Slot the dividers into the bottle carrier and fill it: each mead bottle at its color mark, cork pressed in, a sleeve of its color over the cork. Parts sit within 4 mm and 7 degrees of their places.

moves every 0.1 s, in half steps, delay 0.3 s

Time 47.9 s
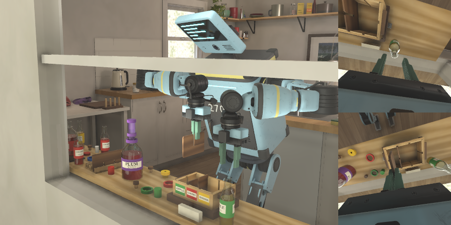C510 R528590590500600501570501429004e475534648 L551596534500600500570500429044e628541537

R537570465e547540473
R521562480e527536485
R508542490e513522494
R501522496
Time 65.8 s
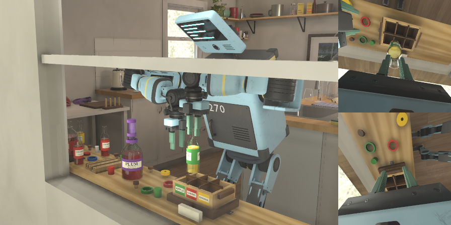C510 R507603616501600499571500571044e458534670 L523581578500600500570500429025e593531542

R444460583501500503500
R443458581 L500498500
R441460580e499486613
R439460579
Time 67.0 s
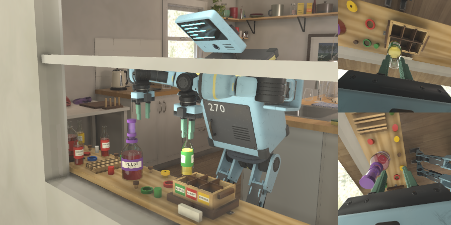C510 R466585669501600500571500571044e457534745 L519585584500600500570500429025e585533545

R459536501
R477520498
hold
hold
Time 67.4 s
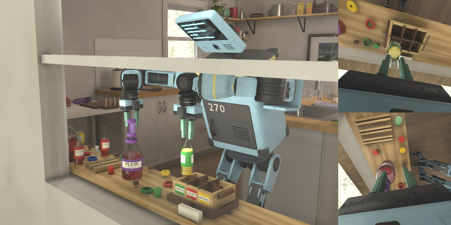C510 R455594673501600500571500571044e459538749 L519585584500600500570500429025e585533545

hold
hold
hold
hold
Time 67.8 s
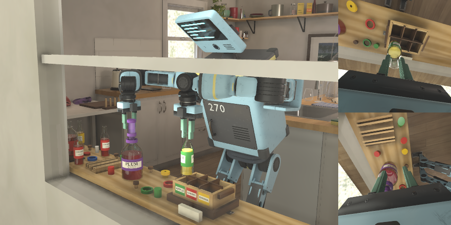C510 R453596672500600500571500571044e458538749 L519585583500600500570500429025e585533545

R479500520 L500508504
R457500543501498503500 L502520507
R441500563503498503500 L502528507
R432500570503496503500 L501532503
R428500573503496503500 L500536500
R428500573503498503500 L500536500
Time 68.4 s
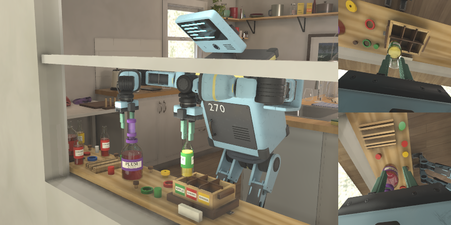C510 R449596676500600500570500571044e460539752 L519588584500600500570500429025e585534545

R427500572503498503500 L500536500
R427500572505496504500 L500536500
R428498573505496504500 L500536500
R429500571503496503500 L500536500
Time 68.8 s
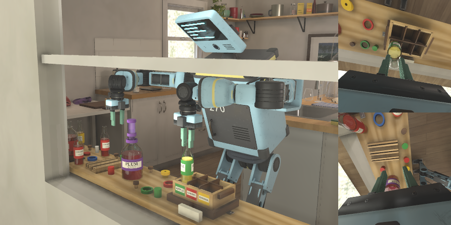C510 R432596694498600502568500573044e467541762 L519596584500600500570500429025e585540545

R429500571502498505500e507508509 L500536500
R429500571502498505500 L502534501e498516499
R433498566503496503500 L502530501e500512500
R441496558503496503500 L500522500e499508502
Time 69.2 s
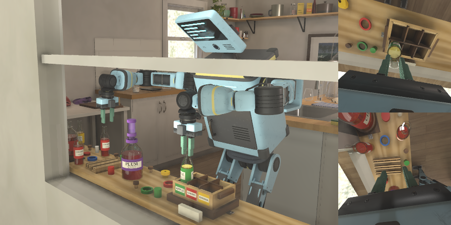C510 R418596707496600505566499575044e469542764 L519604584500600500570500429025e585543545

R454502546503498503500 L500518500e500508500
R465502534
R481500516
R494500504
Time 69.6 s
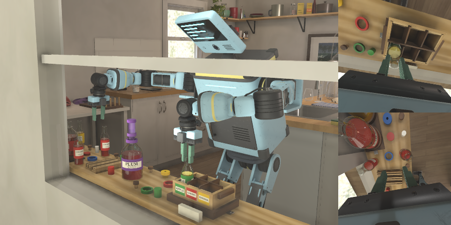C510 R404596721493600506565500576044e469542764 L519610584500600500571500429025e584546545

hold
hold
hold
hold
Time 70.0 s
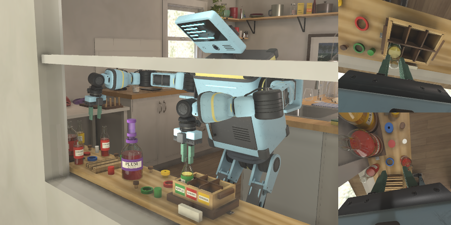C510 R399596726492599507564500576044e468542764 L519610584500600500570500429025e584546545

hold
R499500497
hold
hold
hold
L500498500
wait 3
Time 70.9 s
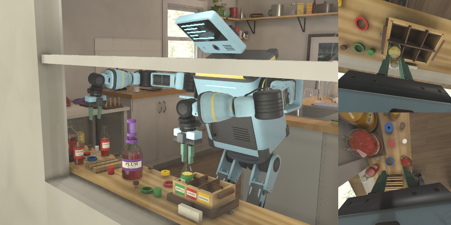C510 R399596726492599507565500576044e468542763 L519610584500600500570500429025e584546545

L500502500500500500519
L500506500
L500508500
L500506500
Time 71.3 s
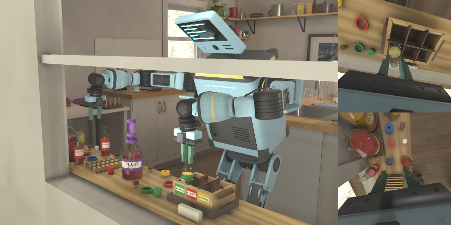C510 R399596726492599507565500576044e468542763 L519610584500600500570500429025e584546545

hold
hold
L501488503
L502464505
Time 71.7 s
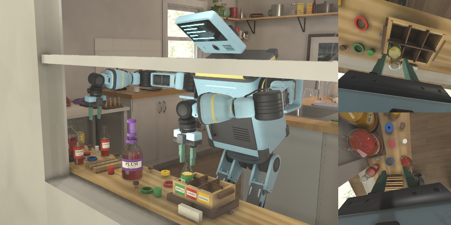C510 R399596726492599507565500576044e468542763 L519611584500600500570500429044e584547545

L506442513
L513432533
L522444554
L529476574
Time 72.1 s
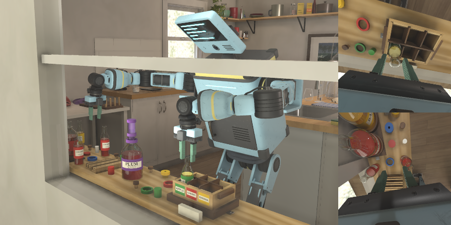C510 R399596726492599507565500576044e468542763 L520605586500600500570500429044e584543545

L534508584
L533524580e473508513
L529526569502500501500e473508515
L521522551
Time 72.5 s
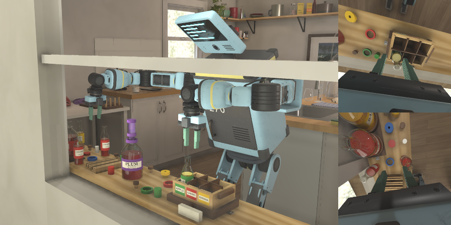C510 R399596726492599507565500576044e468542763 L525598600500600499570499429044e581541547

L515514534
L506506517
hold
hold
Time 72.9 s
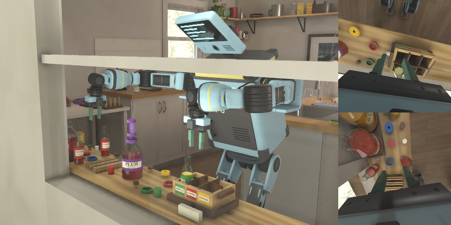C510 R399596726492599507565500576044e468543763 L530603611500600500571500429044e576542549

hold
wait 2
B500498500
B500496500
B500493500
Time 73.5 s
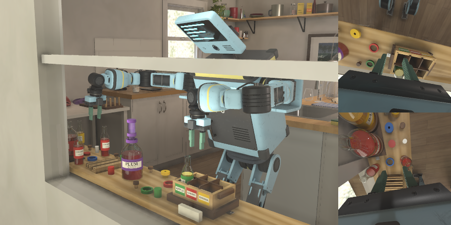C510 R399596726492599507565500576044e468543763 L530603612500600500570500429044e575543550

B500491500
B500489500
B500487500
B500484500
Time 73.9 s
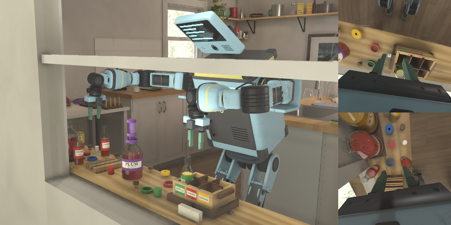C510 R398596728492599507565500576044e466543765 L529603614500600500570500429044e574543552

L500500500 B500482501
B500480501
B500477500
B500475500
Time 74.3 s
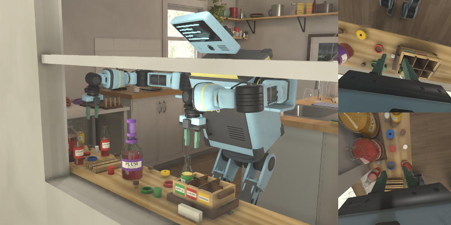C510 R394596731492599507565500576044e463543769 L525603618500600500570500429044e570543555

B500474500
B500472500
B500471500
B500469501
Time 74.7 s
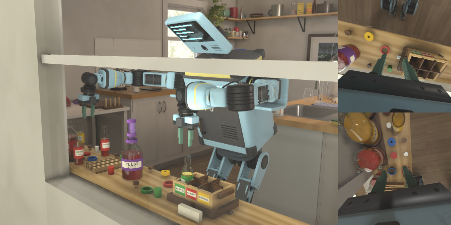C510 R386596738492599507564500577044e456543775 L518603625500600500571500429044e564543562

B499467501
B499466501
B500464500
B500463500
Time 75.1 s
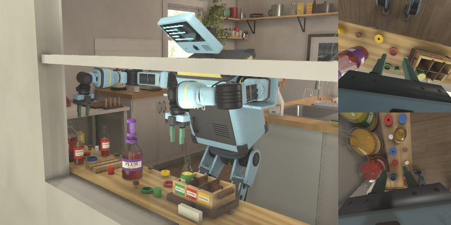C510 R376596748492599507564500577044e445543786 L508603635500600500571500429044e553543573

B500462500
B500462501
B500461501
B500460501
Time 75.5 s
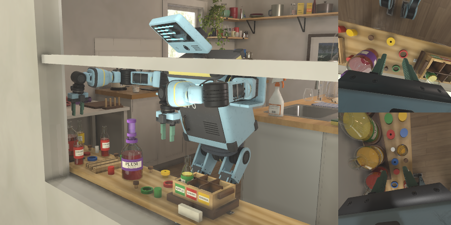C510 R365596759492599507564500577044e433543798 L496603646500600500571500429044e542543584

B500460500
B500459500
B500459500
B500459501
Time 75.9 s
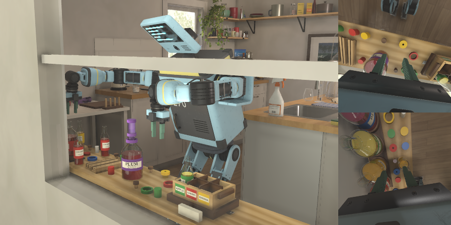C510 R354596769492599507564500577044e424543806 L486603656500600500571500429044e533543593

B500459501
B499460501
B499460500
B500460500
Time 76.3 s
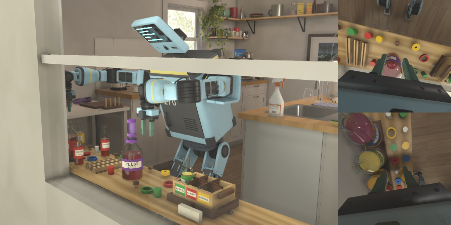C510 R342596782492599507564500577044e412543818 L474603669500600500571500430044e520543606

B500461500
B500462501
B500463501
B500464501
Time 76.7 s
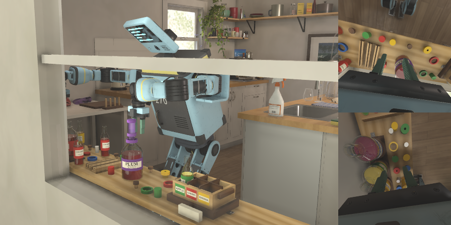C510 R329596794492599507564500577044e399543831 L462603681500600500571500430044e508543618

B500465500
B500467500
B500469500
B500470501
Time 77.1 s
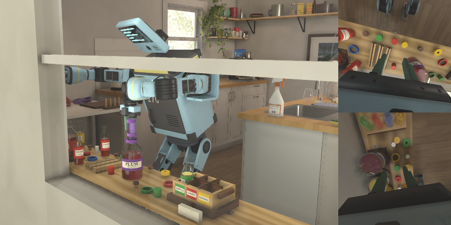C510 R317596806492599507564500577044e385543844 L449603693500600500571500430044e495543632

B500471501
B500472500
B500475500
B500477500
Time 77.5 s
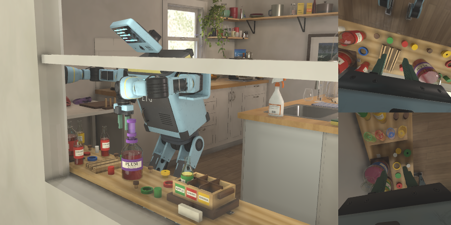C510 R308596814492599507564500577044e378543851 L441603701500600500571500430044e488543639

B500479500
B500481500
B500484501
B499486501
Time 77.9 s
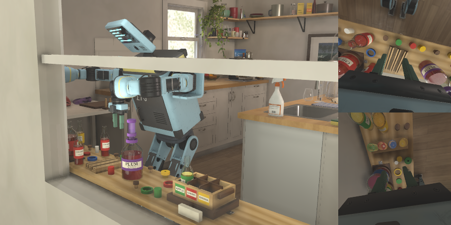C510 R301596821492599507564500577044e370543859 L433603709500600500571500430044e480543647

B499488500
B500490500
B500492500
B500494500
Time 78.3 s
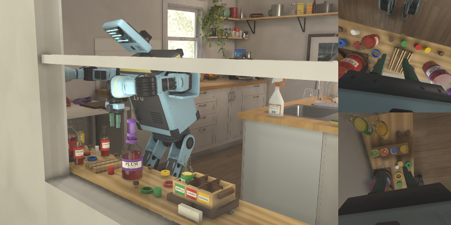C510 R296596826492599507563500577044e364543864 L428603714500600500571500430044e475543652

hold
hold
hold
hold
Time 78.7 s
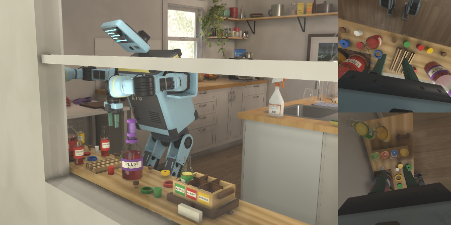C510 R293596828492599507563500577044e362543866 L426603716500600500571500430044e472543654

hold
hold
R473498515501498503500 L478486524
R443496529504496506500 L458474548
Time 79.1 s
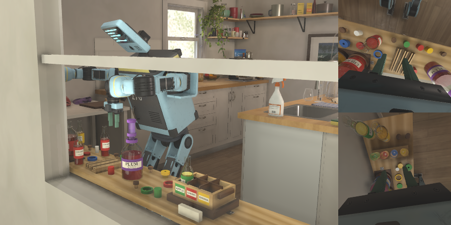C510 R294596828492599507563500577044e362543866 L426603716500600500571500430044e472543654

R420498540506494507500 L442470565500502500500
R412502545506492507500 L440478567
R414508544505494509500 L451496554
R425516539505494509500 L466514536
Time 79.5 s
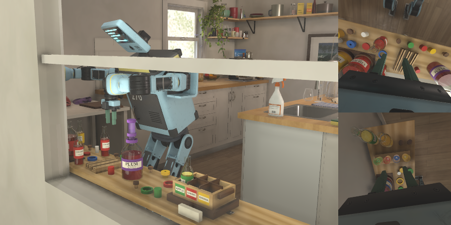C510 R286595832490599508562500578044e360542864 L420600722500600500571500430044e466541658

R446524528504496506500 L485516518
R465528518503496503500
R482518508501498503500
R493506502501500503500
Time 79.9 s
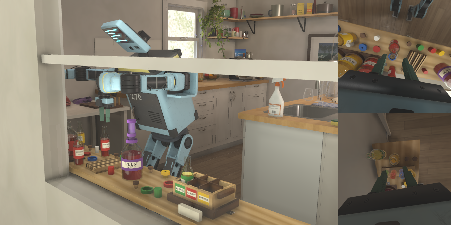C510 R269597841485598511558500581044e353542853 L411600733500600500571500429044e455541669

hold
hold
hold
R499520504 L498522495
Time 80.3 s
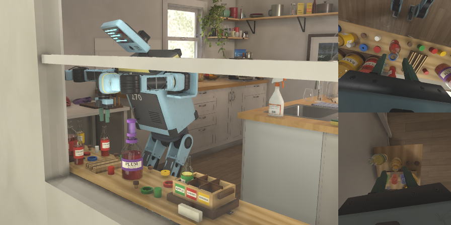C510 R265600843483598512558500582044e350543848 L411600733500600500571500429044e454542669

R498540506 L498542493
R499546504 L498546495
R498538499 L499538497
R500532500 L500534500
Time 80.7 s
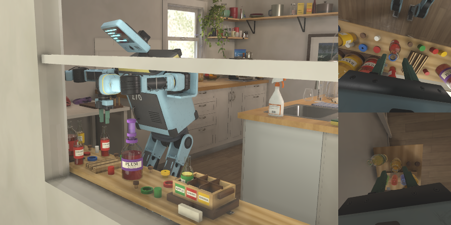C510 R265603843483598512558500582044e350544848 L411603732500600500571500429044e454542669

R500528500 L500528500
R500518500 L500516500
L500506500
hold
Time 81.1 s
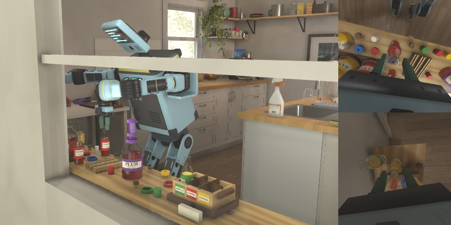C510 R265611843483598512558500582044e350547847 L411611732500600500571500430044e455547669

hold
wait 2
R500500500500500500468 L500500500500502500468
hold
hold
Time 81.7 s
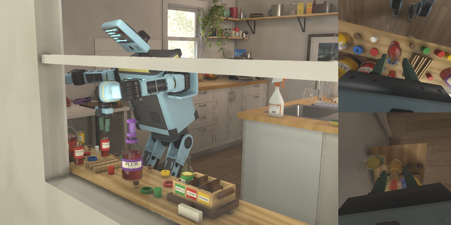C510 R265613843483598512558500582044e350547846 L411613732500600500571500430044e455549669

hold
hold
hold
hold
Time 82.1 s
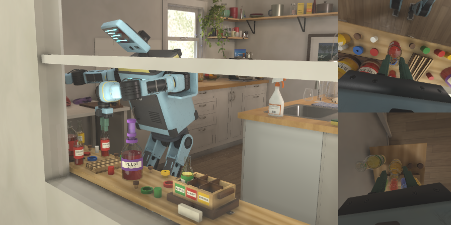C510 R265613843483598512558500582044e350547846 L411613732500600500570500429025e455549669

hold
R500494500 L502494501
R505466498 L511472500
R509430493e510470523 L522446498
R517402489 L541434499
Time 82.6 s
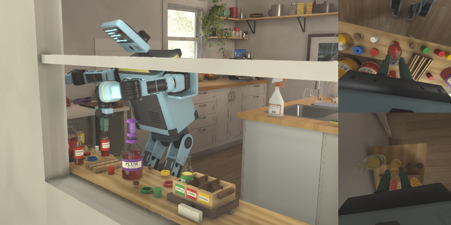C510 R265613843483598512558500582025e350547846 L411613732500600500570500429025e455549669

R526390484 L555434498
R534394479 L548448497
R544400470 L535464499e513472488
R556412462 L519484501
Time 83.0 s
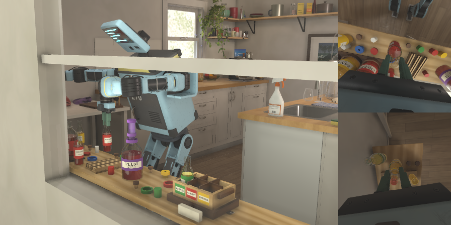C510 R267600842483598512558500582025e351543850 L415604732500600500570500429025e457544667

R567420455 L506492500
R575428450
R577434446
R576436448
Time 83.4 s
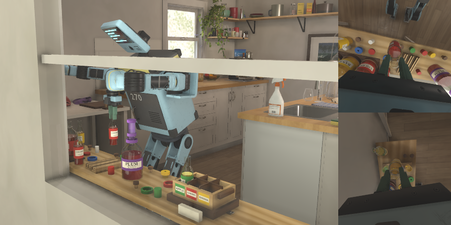C510 R276580836483598512558500582025e355540858 L423596731500600500570500429025e460538664

R570442452
R556454462
R539468472
R521482485
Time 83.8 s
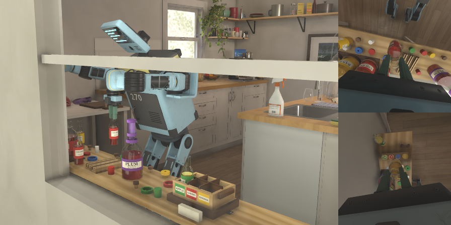C510 R294564824482598512558500582025e359539862 L423596731500600500570500429025e460538664

hold
R501498498
hold
hold
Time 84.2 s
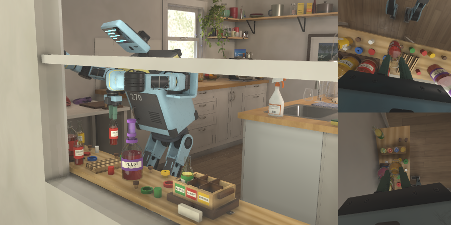C510 R301558819483598512558500581025e359538862 L423596731500600500570500429025e460538664

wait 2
B500502500
B500504500
B500506500
B500508500
B500511500
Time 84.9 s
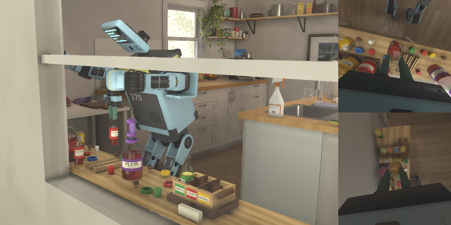C510 R301558819483598512558500582025e359538861 L423596731500600500570500429025e460538663

B500513500
B500514499
L503498499 B500516499
B500518500
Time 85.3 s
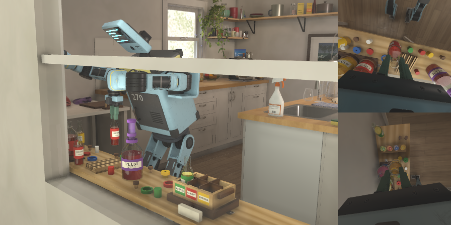C510 R303558817483598512558500582025e361538859 L426596729500600500570500429025e462538661

B500520500
B500522500
B500524499
B500525499
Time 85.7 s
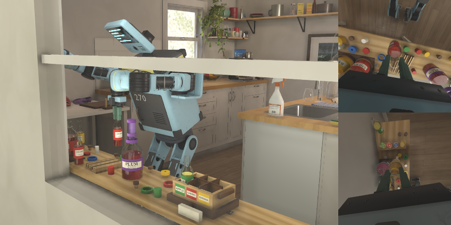C510 R308558812483598512558500581025e366538855 L431596724500600500570500429025e467538656

B500527499
B499529500
B499530500
B500531499
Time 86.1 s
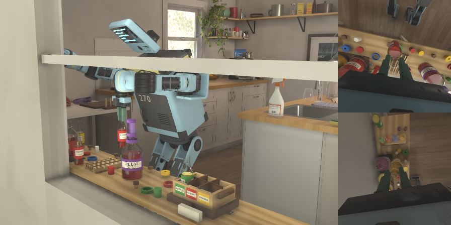C510 R315558806483598512558500581025e373538848 L438596717500600500570500429025e474538649

B500533499
B500534499
B500535500
B500536499
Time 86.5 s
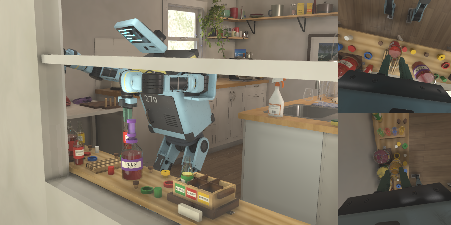C510 R325558797483598512558500581025e383538839 L447596709500600500570500429025e483538641

B500537499
B500538499
B500539499
B500539499
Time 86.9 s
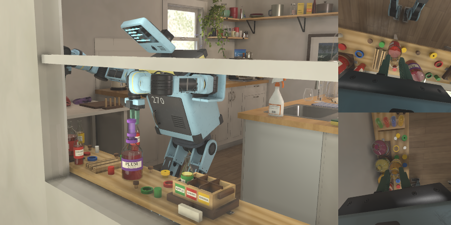C510 R337558786483598512558500581025e397538826 L459596697500600500570500428025e497538627

B500540499
B500540500
B499541500
B499541499
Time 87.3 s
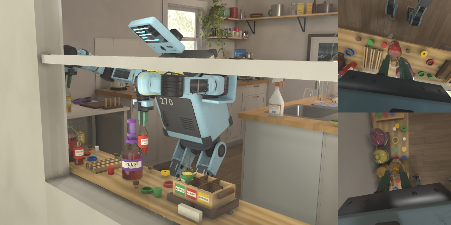C510 R349558774483598512559500581025e409538815 L471596685500600500570500428025e508538615

B500541499
B500541499
B500541499
B500540499
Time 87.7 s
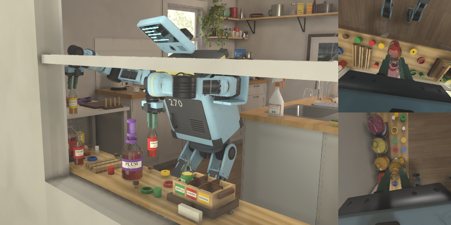C510 R362558762483598512559500581025e422538803 L484596673500600500569500428025e521538603

B500540499
B500540499
B500540499
B500539499
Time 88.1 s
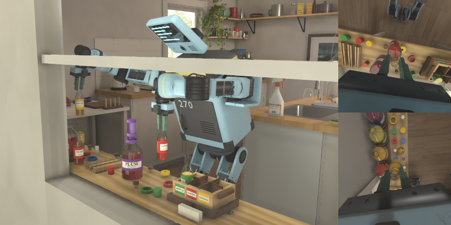C510 R373558752483598512559500581025e431538794 L494596662500600500569500428025e530538594

B500539500
B500538500
B499536499
B499535499
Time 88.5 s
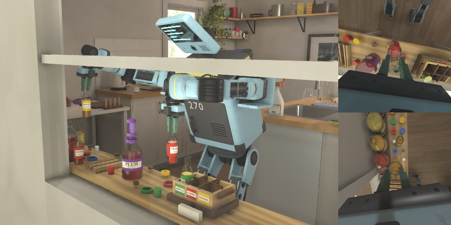C510 R387558739483598512559500581025e447538779 L508596649500600500569500428025e545538579

B500535499
B500533499
R501498498 B500532499
B500531500
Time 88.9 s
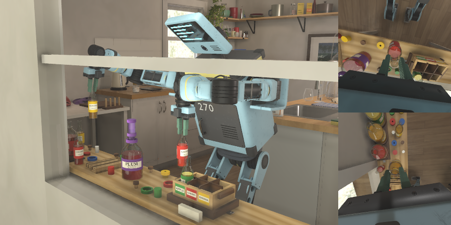C510 R397558729483598512559500580025e455538771 L518596639500600500569500428025e553538571

B500529500
B500528499
B500526499
B500524500
